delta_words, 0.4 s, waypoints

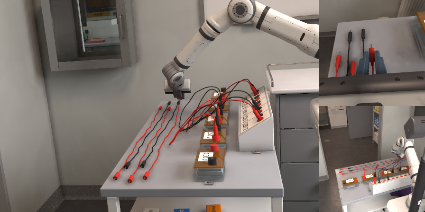R 57 454 1933, 13 63 76, 99 0 -16, 12. Camera 516, -2 25 97, 100 9 0

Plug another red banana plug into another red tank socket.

R right 16 up 87 near 18 tipnear 24 ccw 5 tipleft 3 close 12
